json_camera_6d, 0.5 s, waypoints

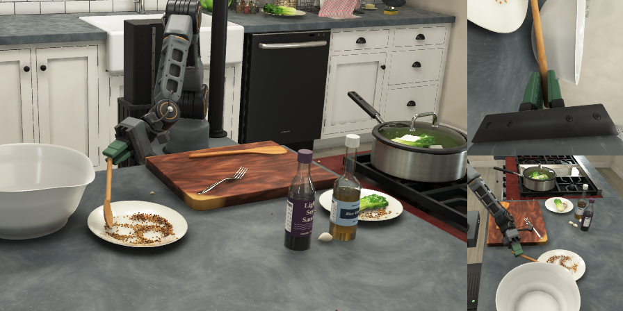R -298 2 1793, -62 56 -55, -22 -80 -56, 11. Camera 1638, 5 -94 -33
{"arm": {"position": [-0.298, 0.002, 1.793], "rotation": [0.756, 0.223, -0.615, -0.222, -0.797, -0.562], "gripper": 0.011}}

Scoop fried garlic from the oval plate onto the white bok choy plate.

{"arm": {"position": [-0.313, 0.028, 1.809], "rotation": [0.829, 0.177, -0.530, -0.206, -0.785, -0.585], "gripper": 0.000}}
